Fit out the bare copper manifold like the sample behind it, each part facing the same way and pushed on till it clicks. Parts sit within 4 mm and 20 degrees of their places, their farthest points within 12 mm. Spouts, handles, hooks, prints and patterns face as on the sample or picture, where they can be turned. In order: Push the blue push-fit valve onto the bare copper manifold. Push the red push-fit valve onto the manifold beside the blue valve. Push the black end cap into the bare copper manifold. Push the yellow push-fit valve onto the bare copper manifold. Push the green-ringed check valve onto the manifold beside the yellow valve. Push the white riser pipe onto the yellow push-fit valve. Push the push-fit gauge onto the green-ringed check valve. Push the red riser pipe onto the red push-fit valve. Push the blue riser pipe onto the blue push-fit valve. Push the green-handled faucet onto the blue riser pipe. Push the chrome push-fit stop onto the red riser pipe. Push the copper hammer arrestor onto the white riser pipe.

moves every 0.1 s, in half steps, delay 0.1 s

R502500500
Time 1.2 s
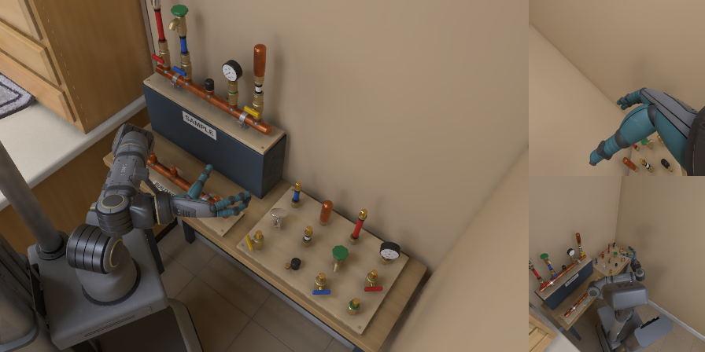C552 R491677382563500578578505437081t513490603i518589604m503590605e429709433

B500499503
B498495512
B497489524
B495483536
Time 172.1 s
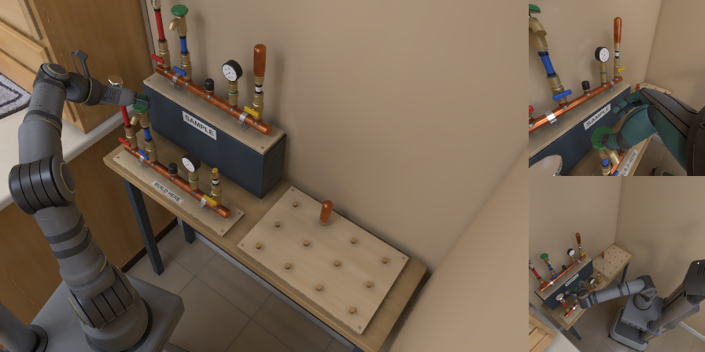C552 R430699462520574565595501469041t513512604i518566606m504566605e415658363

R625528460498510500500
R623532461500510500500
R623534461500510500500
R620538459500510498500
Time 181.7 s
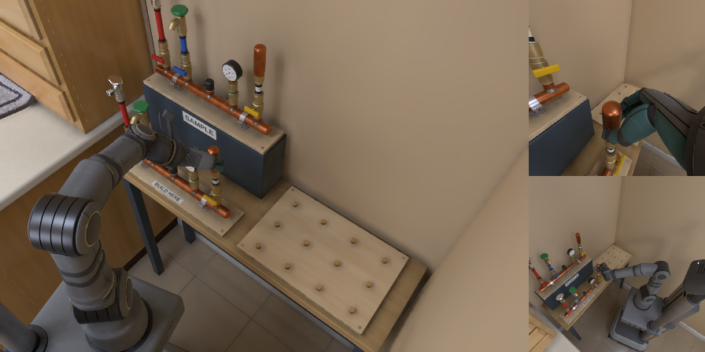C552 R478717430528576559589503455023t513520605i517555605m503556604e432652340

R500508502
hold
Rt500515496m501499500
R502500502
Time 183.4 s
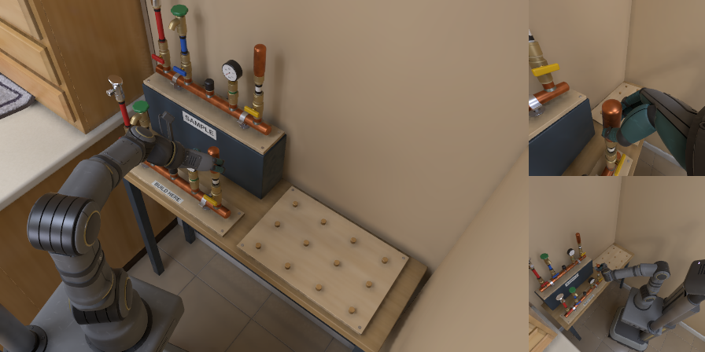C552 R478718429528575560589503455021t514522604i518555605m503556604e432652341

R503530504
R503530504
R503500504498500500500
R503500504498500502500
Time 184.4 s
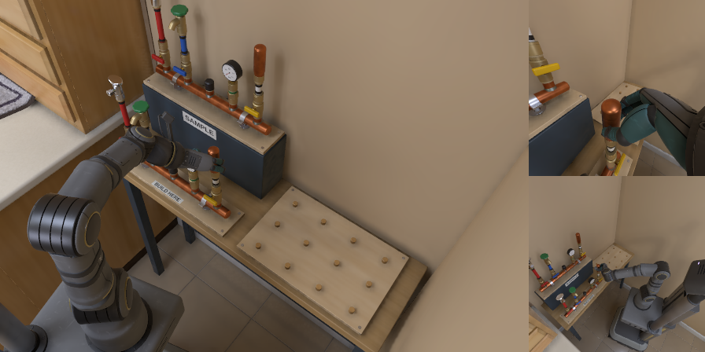C552 R478718429527575560590503455021t515522604i519555606m505556604e432652340

hold
R502496502
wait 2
R502500502t504534484i498475489m500489496
Rt501513497i499491498m500496499
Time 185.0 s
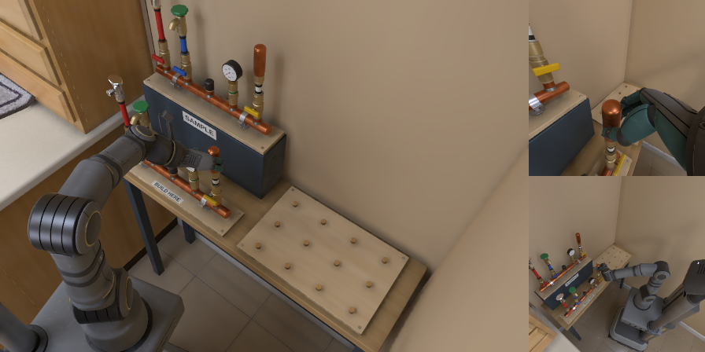C552 R478717430527576559589503455021t514522604i518555606m504556605e432652340

R502502502t500499500i501500500m500501500
Rt501499500i502501500
R502502502t501499500i501502500m500502500
Rt500499500i500502500m500502500
Rt500495499i500506499m500506500
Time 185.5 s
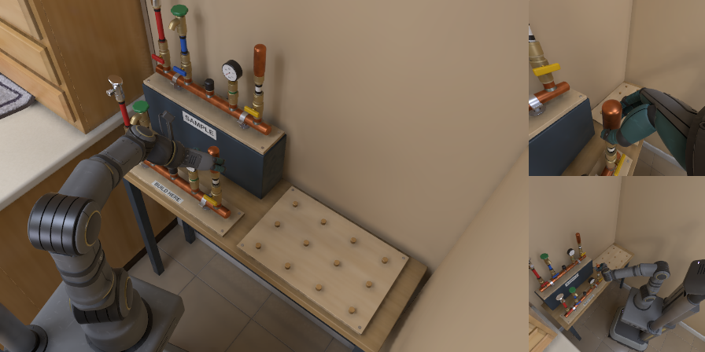C552 R478718430527576560590503456027t514519605i519558606m504559605e432652340

Rt499495499m500507500
Rt499497500i499503499m500504500
R500498498t499498500i499503500m500503500
R495484485t500497500i499503500
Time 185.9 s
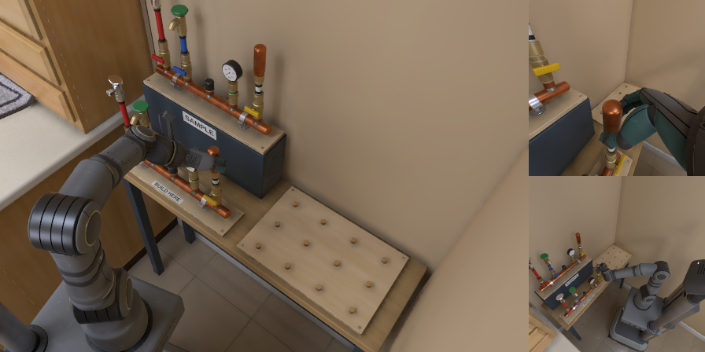C552 R478718430527576560590503455036t513515604i518563605m504564605e432652341

R484466471t500498500
R468446466i500502500
R453436471
R437434492
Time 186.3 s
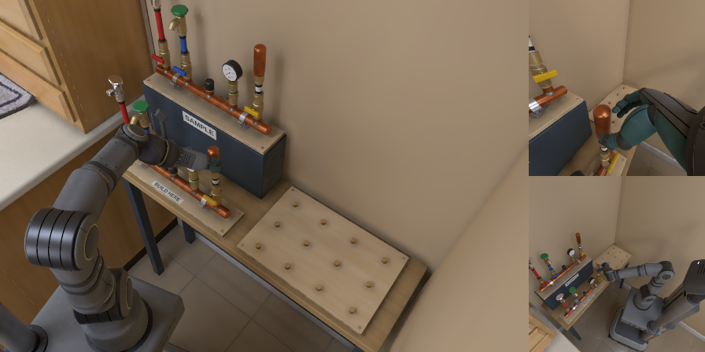C552 R474711425527575560590503456041t513513604i518566605m504566605e432652334

R429440514
R433452524
R448464523
R470478512
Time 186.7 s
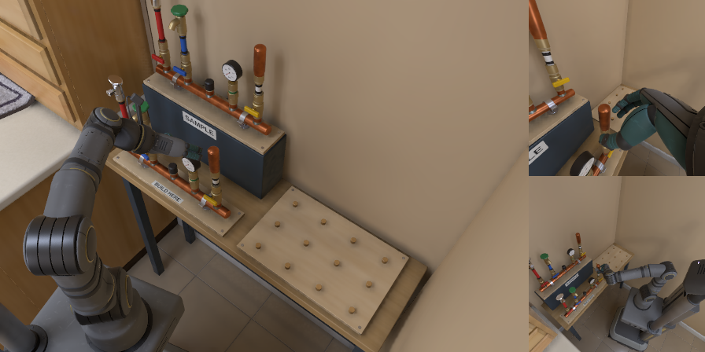C552 R462701427528576559590502455041t513512604i518566605m504566605e432653332

R487490507
hold
hold
hold
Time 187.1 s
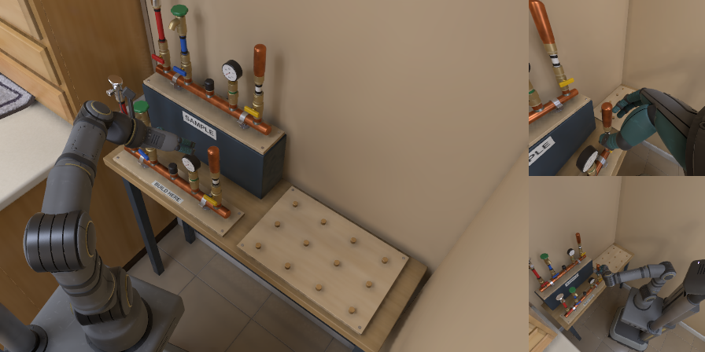C552 R460699428527576559589503455041t513512604i518566605m504566605e432653333

hold
hold
hold
hold
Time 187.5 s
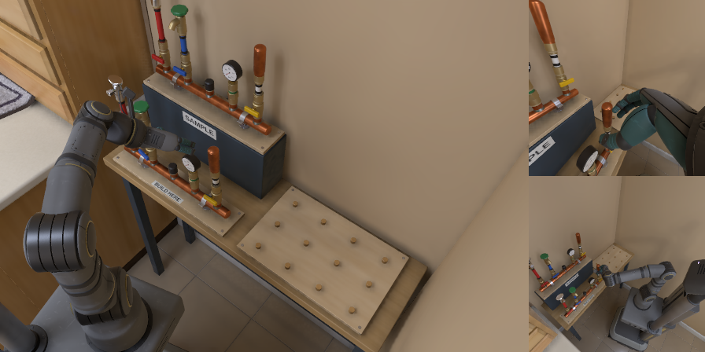C552 R460699428527576559590503456041t513512604i518566605m504566605e432653333

hold
hold
hold
hold
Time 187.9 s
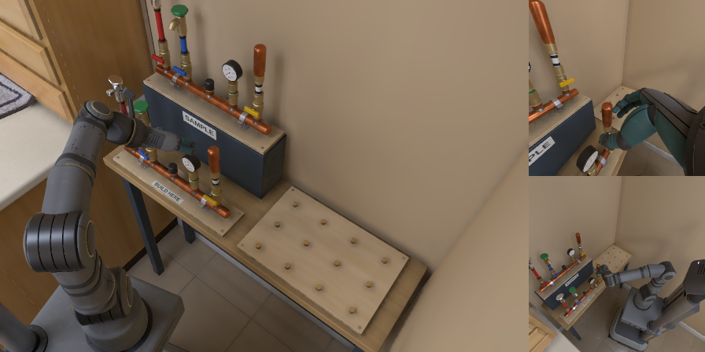C552 R460699428527576559590503456041t513512604i518566605m504566605e432653333

done
